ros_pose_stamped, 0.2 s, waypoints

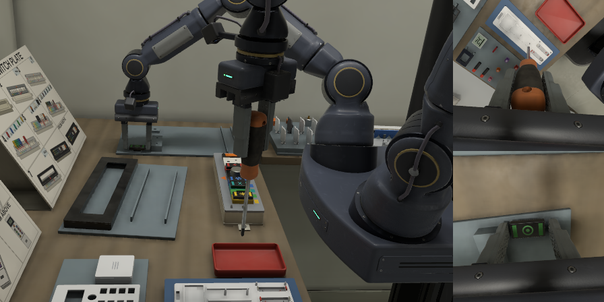R 569 -354 28, 0 0 -100, 100 -3 0, 50. L 364 251 281, 0 0 -100, -79 -61 1, 33. Base. Camera 481 869 529, -12 -91 -38, -99 10 7
right_pose: {position: {x: 0.5687, y: -0.3536, z: 0.0277}, orientation: {x: 0.719, y: 0.695, z: -0.001, w: 0.002}}
right_gripper: {position: 0.0499}
left_pose: {position: {x: 0.3637, y: 0.2515, z: 0.2809}, orientation: {x: 0.897, y: -0.442, z: -0.001, w: 0.003}}
left_gripper: {position: 0.0329}
base: {forward: 0.0000, left: 0.0000, turn_left: 0.000}

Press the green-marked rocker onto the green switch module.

right_pose: {position: {x: 0.5686, y: -0.3541, z: 0.0278}, orientation: {x: 0.716, y: 0.698, z: 0.000, w: -0.003}}
right_gripper: {position: 0.0099}
left_pose: {position: {x: 0.3638, y: 0.2514, z: 0.2811}, orientation: {x: 0.897, y: -0.442, z: -0.001, w: 0.003}}
left_gripper: {position: 0.0000}
